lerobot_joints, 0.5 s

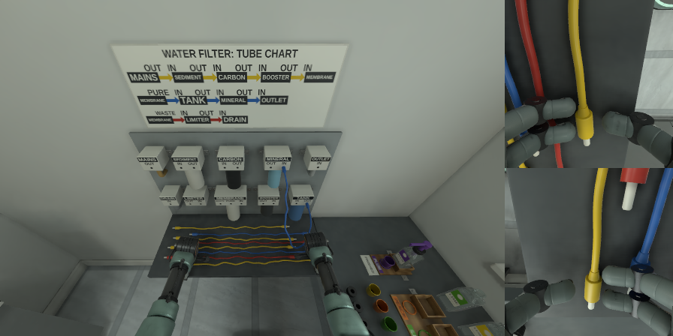R joints 4 0 76 -13 -76 -5, 448 -285 8, 8 -21 -98, 99 14 5, 22, tips 0 -20 129, 12 19 130, -12 19 131. L joints 1 0 78 -12 -76 -2, 429 289 3, 6 21 -98, -100 8 -4, 21, tips 0 20 130, 12 -19 130, -12 -19 130. Torso joints 891. Base. Head 0 41. Camera 138 0 861, 75 0 -66, 0 -100 0
{"right_j1.pos": 4.1, "right_j2.pos": -0.3, "right_j3.pos": 75.7, "right_j4.pos": -12.7, "right_j5.pos": -75.6, "right_j6.pos": -5.0, "right_grip.pos": 17, "right_thumb_x.pos": 0.0, "right_thumb_y.pos": -20.0, "right_thumb_z.pos": 129.4, "right_index_x.pos": 11.5, "right_index_y.pos": 19.1, "right_index_z.pos": 130.4, "right_middle_x.pos": -11.5, "right_middle_y.pos": 18.8, "right_middle_z.pos": 130.9, "left_j1.pos": 1.5, "left_j2.pos": 0.3, "left_j3.pos": 77.8, "left_j4.pos": -12.2, "left_j5.pos": -76.0, "left_j6.pos": -1.5, "left_grip.pos": 17, "left_thumb_x.pos": 0.0, "left_thumb_y.pos": 19.9, "left_thumb_z.pos": 129.5, "left_index_x.pos": 11.5, "left_index_y.pos": -18.9, "left_index_z.pos": 130.4, "left_middle_x.pos": -11.5, "left_middle_y.pos": -18.5, "left_middle_z.pos": 130.1, "t1.pos": 891.3, "forward.pos": 0.0, "left.pos": 0.0, "turn_left.pos": 0.0, "pan.pos": 0.0, "tilt.pos": 40.9}

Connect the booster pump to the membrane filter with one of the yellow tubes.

{"right_j1.pos": 3.2, "right_j2.pos": -0.4, "right_j3.pos": 75.3, "right_j4.pos": -12.8, "right_j5.pos": -74.3, "right_j6.pos": -4.7, "right_grip.pos": 17, "right_thumb_x.pos": 0.0, "right_thumb_y.pos": -19.9, "right_thumb_z.pos": 129.4, "right_index_x.pos": 11.5, "right_index_y.pos": 19.5, "right_index_z.pos": 130.7, "right_middle_x.pos": -11.5, "right_middle_y.pos": 18.5, "right_middle_z.pos": 130.8, "left_j1.pos": 0.6, "left_j2.pos": 0.2, "left_j3.pos": 78.1, "left_j4.pos": -12.3, "left_j5.pos": -75.3, "left_j6.pos": -1.4, "left_grip.pos": 17, "left_thumb_x.pos": 0.0, "left_thumb_y.pos": 20.6, "left_thumb_z.pos": 129.8, "left_index_x.pos": 11.5, "left_index_y.pos": -18.8, "left_index_z.pos": 130.4, "left_middle_x.pos": -11.5, "left_middle_y.pos": -18.4, "left_middle_z.pos": 130.2, "t1.pos": 891.2, "forward.pos": -0.1, "left.pos": -0.1, "turn_left.pos": 0.0, "pan.pos": 0.1, "tilt.pos": 41.0}
